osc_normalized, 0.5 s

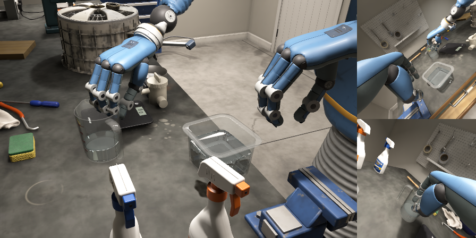R 951 -133 128, 32 19 -93, 81 46 37, 1, tips 27 58 198, 36 90 200, 7 81 198, -22 93 194. L 638 178 235, 20 -5 -98, -94 26 -21, 50, tips 27 -37 198, 37 -113 199, 7 -113 200, -22 -114 193. Camera 1091 670 582, -32 -80 -51, -93 37 1

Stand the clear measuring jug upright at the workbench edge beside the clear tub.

[-0.004, 0.004, 0.085, 0.000, 0.000, 0.000, 1.00, 0.000, 0.000, 0.000, 0.000, 0.000, 0.000, 0.000, 0.000, 0.000, 0.000, 0.000, 0.000, 0.000, 0.001, 0.000, 0.000, 0.000, 0.000, 0.34, 0.000, 0.000, 0.000, 0.000, 0.000, 0.000, 0.000, 0.000, 0.000, 0.000, 0.000, 0.000]
